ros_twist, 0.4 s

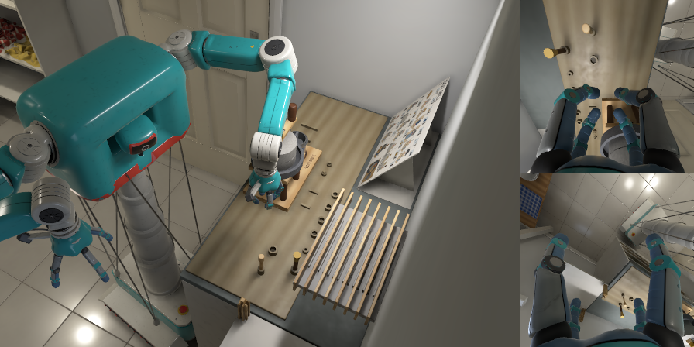R 328 -360 372, 0 0 -100, 0 100 0, 126, tips 0 -73 123, 72 0 123, 0 72 123, -72 0 123. L 480 109 233, -1 1 -100, -57 -82 -1, 33, tips 0 23 123, 23 0 123, 0 -23 123, -23 0 123. Base. Camera 952 -543 1279, -39 52 -76, 79 61 1

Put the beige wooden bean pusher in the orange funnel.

right_twist: {linear: {x: 0.000, y: 0.000, z: 0.000}, angular: {x: 0.00, y: 0.00, z: 0.00}}
right_gripper: {position: 0.126}
right_thumb: {thumb_x: 0.000, thumb_y: 0.000, thumb_z: 0.000}
right_index: {index_x: 0.000, index_y: 0.000, index_z: 0.000}
right_middle: {middle_x: 0.000, middle_y: 0.000, middle_z: 0.000}
right_ring: {ring_x: 0.000, ring_y: 0.000, ring_z: 0.000}
left_twist: {linear: {x: 0.108, y: -0.152, z: -0.130}, angular: {x: -0.01, y: -0.02, z: 0.00}}
left_gripper: {position: 0.033}
left_thumb: {thumb_x: 0.000, thumb_y: 0.000, thumb_z: 0.000}
left_index: {index_x: 0.000, index_y: 0.000, index_z: 0.000}
left_middle: {middle_x: 0.000, middle_y: 0.000, middle_z: 0.000}
left_ring: {ring_x: 0.000, ring_y: 0.000, ring_z: 0.000}
cmd_vel: {linear: {x: 0.000, y: 0.000}, angular: {z: 0.000}}
